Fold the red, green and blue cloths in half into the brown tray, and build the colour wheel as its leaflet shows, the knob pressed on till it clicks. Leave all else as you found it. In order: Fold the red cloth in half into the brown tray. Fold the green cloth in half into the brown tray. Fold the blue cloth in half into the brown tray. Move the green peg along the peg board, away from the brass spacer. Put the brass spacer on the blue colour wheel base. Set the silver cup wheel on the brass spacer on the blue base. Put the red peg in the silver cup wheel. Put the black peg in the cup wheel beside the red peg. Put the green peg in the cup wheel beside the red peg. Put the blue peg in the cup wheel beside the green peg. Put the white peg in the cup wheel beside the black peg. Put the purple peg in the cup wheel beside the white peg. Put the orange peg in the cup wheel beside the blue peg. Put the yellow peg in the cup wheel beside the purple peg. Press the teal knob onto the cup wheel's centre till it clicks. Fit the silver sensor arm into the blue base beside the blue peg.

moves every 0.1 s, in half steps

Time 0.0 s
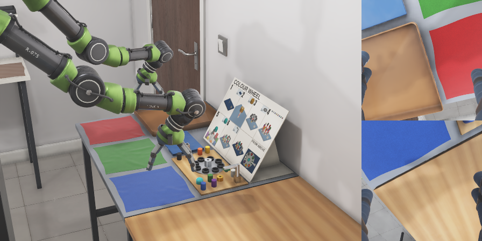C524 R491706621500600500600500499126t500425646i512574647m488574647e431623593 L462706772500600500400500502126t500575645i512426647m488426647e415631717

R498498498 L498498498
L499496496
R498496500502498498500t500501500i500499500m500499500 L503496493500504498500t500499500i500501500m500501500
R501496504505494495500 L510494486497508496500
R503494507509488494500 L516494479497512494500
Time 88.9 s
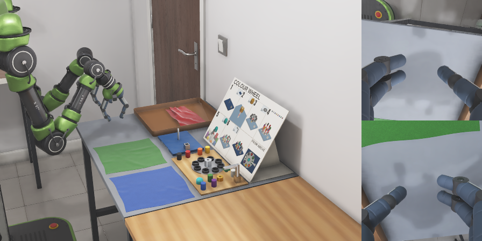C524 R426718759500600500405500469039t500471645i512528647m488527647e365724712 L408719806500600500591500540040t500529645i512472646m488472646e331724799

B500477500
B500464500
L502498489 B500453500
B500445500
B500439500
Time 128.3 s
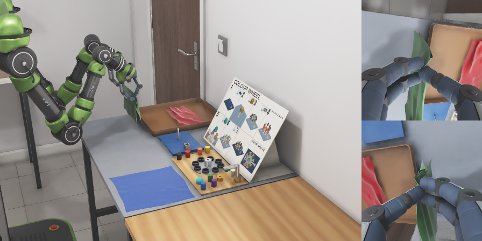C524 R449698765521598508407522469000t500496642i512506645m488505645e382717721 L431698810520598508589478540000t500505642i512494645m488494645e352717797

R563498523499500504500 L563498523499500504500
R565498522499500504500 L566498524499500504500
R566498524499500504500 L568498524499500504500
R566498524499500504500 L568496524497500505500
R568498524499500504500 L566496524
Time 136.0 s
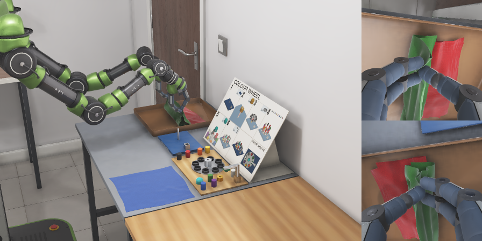C524 R498722784514599506406515468000t500496642i512506645m488505645e405700730 L482721830514599505590485540000t500505642i512494645m488494645e376698806

R476520490504500487500 L476520492506500489500
R476520490506500487500 L476520492506500489500
R476520492506500487500 L476520492504500487500
R478518492506500487500 L476520490504500487500
R478518492504500487500 L478520490504500487500
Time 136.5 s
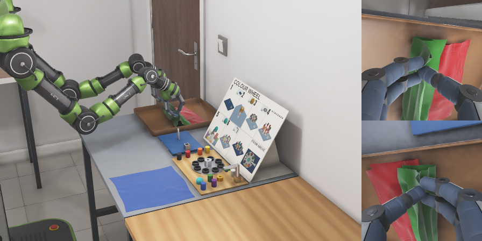C524 R493727782524596510409526469000t500496642i512506645m488505645e396708725 L477726828524596510588474539000t500505642i512494645m488494645e367707804

R478520490504500489500 L478520490506500489500
R476522490504500489500 L478520492506500489500
R476520490504500489500 L476520492506500487500
R476520492504500487500 L476520492504500487500
R476518492504500487500 L476520492504500489500
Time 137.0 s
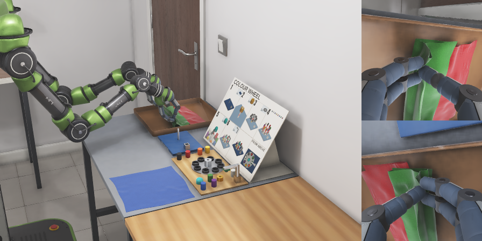C524 R489731780533594513411535470000t500496642i512506645m488505645e388714721 L472731826533593513585464538000t500505642i512494645m488494645e357713802

R476520492504500489500 L476520492504500489500
R478520492504500489500 L478520492504500489500
R478518492504500491500 L478518492504500489500
R480516491504500491500 L480516491504500491500
R482512493504500491500 L482512493502500491500
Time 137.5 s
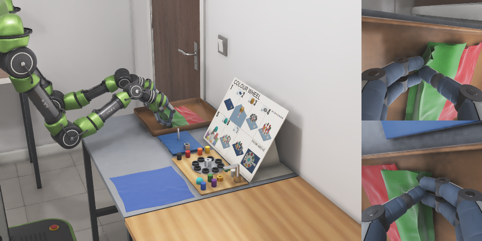C524 R484735778540590516414543471000t500496642i512506645m488505645e380719716 L468735824541590516582456537000t500505642i512494645m488494645e348718800

R485512495503500493500 L485510495503500493500
R489506496 L489508496
R493504497501500496500 L493506497502500498500
hold
R498500498
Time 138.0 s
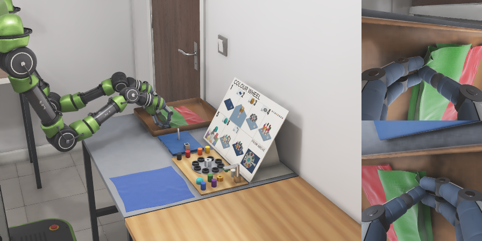C524 R482737777544588517416547472000t500496642i512506645m488505645e376721714 L466737824543588517581453536000t500505642i512494645m488494645e345720800

R498500498500500500500
hold
hold
hold
L498498498
hold
hold
hold
hold
L498498500
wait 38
R496498499 L496498499500500498500
R493496497 L491498498t500489495
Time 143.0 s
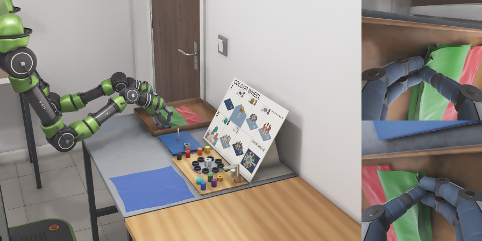C524 R482737777544588517416547472000t500496642i512506645m488505645e376721713 L466737824543588517581453536000t500505642i512494645m488494645e345720800

R491496498t500506497i500493497m500494497 L489498496t500494497i500506497m500506497
R491496498t500497501i500501500m500502500 Lt500504501i500498500m500498500
R493496497t500487503i500510501m500511501 L493496497t500513504i500490502m500490502
Rt500489504i500508502m500508502 Lt500512504i500491502m500492502
R496494499t500484503i500513501m500513501 L496494499t500514503i500487502m500488502
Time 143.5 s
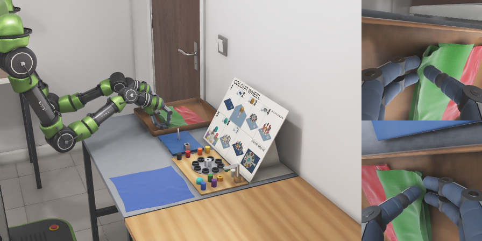C524 R481737777544588517416547472008t500487644i512512646m488512646e375721713 L465737823544588517580453536009t500514645i512488646m488487646e343720799

R496492499t500494501i500506501m500506501 L496492499t500505501i500495501m500495501
R494490499t500491500i500508500m500509500 L493488497t500508500i500492500m500492500
R493486497t500497500i500503500m500504500 L493486497t500502500i500497500m500497500
R491482498498500502500t500493500i500507500m500507500 L493480497498500502500t500507500i500492500m500492500
R491478496t500497500i500504500m500503500 L493478497t500503500i500497500m500497500
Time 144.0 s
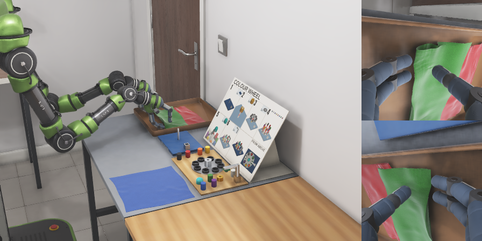C524 R480735777543589517416546472028t500477646i512521647m488522647e375721713 L464735823544588517581453536027t500523646i512478647m488479647e343720799

R493478497499500504500t500495500i500505500m500505500 L493478497499500504500t500505500i500495500m500495500
R493480497i500504500 L491480498
R491474496499500504500t500496500i500504500m500504500 L489476496497500505500t500504500i500496500m500495500
R487468494497500507500t500497500i500504500m500504500 L487468494497500507500m500497500
R480458493496500509500t500496500i500505500m500505500 L480458493496500509500t500505500i500495500m500495500
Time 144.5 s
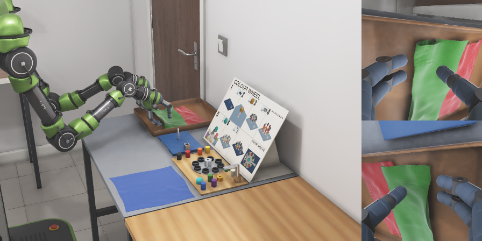C524 R478730776540590516415543472040t500471646i512528647m488528647e377720714 L462730822541590516582456537039t500529646i512473647m488473647e345720799

R476454492496500511500 L476454492496500511500t500503500i500497500m500497500
R472452491496500511500t500495500i500505500m500505500 L472454491496502511500t500505500i500494500m500495500
R470456489496500511500m500503500 L470456489496502513500t500503500i500497500m500497500
R470458489496500511500t500495500i500505500m500505500 L465458488496502511500t500505500i500495500m500495500
R468460490496500511500 L463460489496500511500t500503500
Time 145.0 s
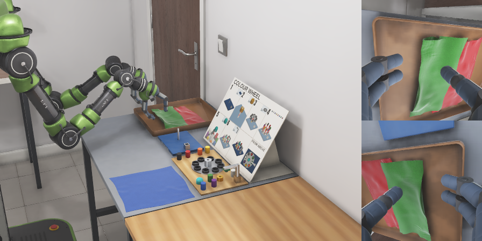C524 R473720774533593513411536470051t500465646i512534647m488533647e379719716 L456720820533593512586464537050t500534646i512467647m488467647e348718800

R468464492496500511500t500496500i500504500m500504500 L462464491496500509500t500505500i500495500m500495500
R470470493496500509500t500497500i500503500m500503500 L466470490498500509500t500503500
R477478494 L472478493497500507500t500503500
R483486497499500504500 L481486495
Rt500499500 L489492498
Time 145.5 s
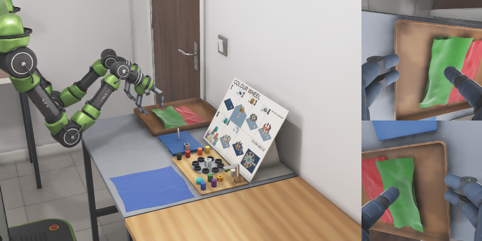C524 R467715772528595511410530470059t500462646i512537647m488537647e381718718 L449715818528595510587470538059t500539646i512463647m488463647e349718800

R496496499 L496496499500500502500m500499500
L498498498
hold
hold
R491498498498502500500 L491498498
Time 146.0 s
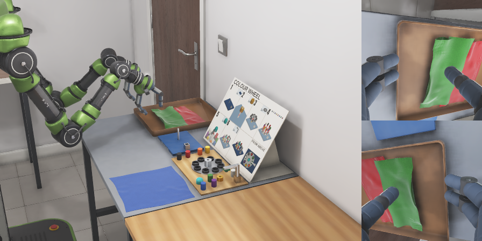C524 R467714772527596511409529470059t500461646i512538647m488537647e381718718 L449714818527596510588471538059t500539646i512463647m488462647e349718799

R485498495498502502500 L485498495498500502500
R472500489497500507500 L472500489497500507500
R458500483498500509500 L458500483498500509500
R441500478496500511500 L443500478496500513500
R430500474494500513500 L432500474495500515500
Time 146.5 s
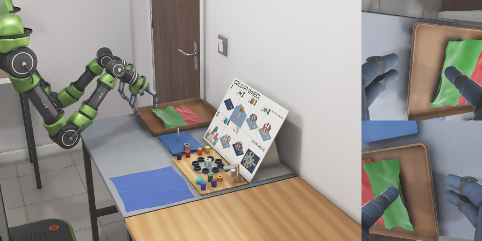C524 R459715769522597508408524470060t500461646i512538647m488537647e379719717 L441715815522597508589477539059t500539646i512463647m488462647e347719799

R422500472493500518500 L423500472493500518500
R421502470493500518500 L421502470493500518500
R419504470493500518500 L419504470495500517500
R419506470493500518500 L421506470495500517500
R419508470493500518500 L421508470495500515500
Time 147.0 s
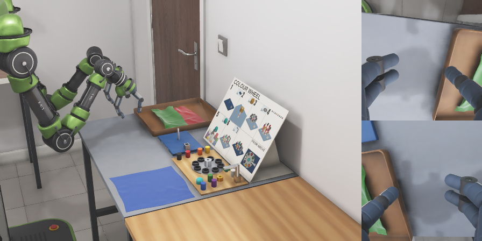C524 R441716762510599504406510469060t500461646i512538647m488538647e373722714 L424716808510599504591489540059t500539646i512463647m488462647e340721797

R422510472493500516500 L423510470493500516500
R432512474494500513500 L430512474495500515500
R443510478496500511500 L441510478496500513500
R458508483498500509500 L459508485498500509500
R472504491497500507500 L472504489497500507500
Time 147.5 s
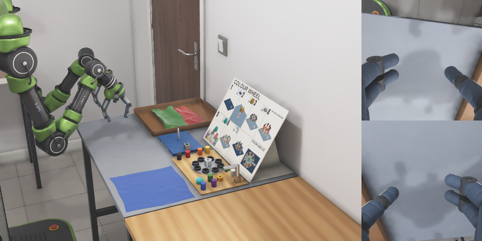C524 R428718757501600500405501469060t500461646i512538647m488538647e367724710 L411718803502600501592498540059t500539646i512463647m488462647e333724796

R485502495
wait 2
L498500500
hold
B500499500
B500495500
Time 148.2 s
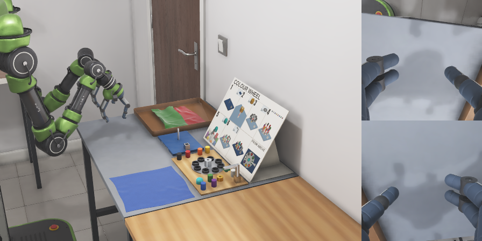C524 R427718757500600499405500469060t500461646i512538647m488538647e367724710 L410718803500600500592500540059t500539646i512463647m488462647e333724796

B500489500
B500481500
B500473499
B500464499
B500457500
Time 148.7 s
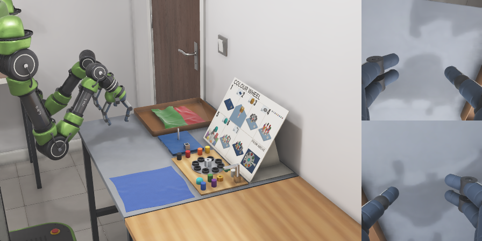C524 R431718746500600499405500469060t500461646i512538647m488538647e371724699 L414718792500600500592500540059t500539646i512463647m488462647e337724785

B500451500
B500446499
B500440499
B500436500
B500432500
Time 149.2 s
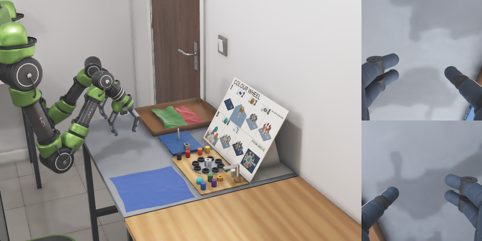C524 R442718718500600499405500469060t500461646i512538647m488538647e381724671 L425718764500600500592500540059t500539646i512463647m488462647e348724758

L499498496 B500430499
B499428499
B499427499
B500427499
B500428499
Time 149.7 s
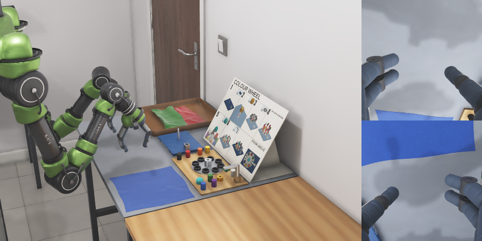C524 R456718682500600499405500469060t500461646i512538647m488538647e395724635 L439718728500600500592500539059t500539646i512463647m488462647e362724722

B500430499
B500433499
B500438500
B500442500
B500447499
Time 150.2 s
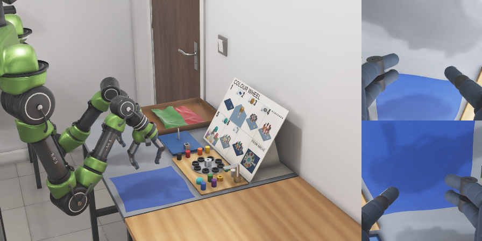C524 R469718649500600499405500469060t500461646i512538647m488538647e408724603 L452718695500600500592500539059t500539646i512463647m488462647e375724689

B500453499
B500461500
B500468500
B500475500
B500483500
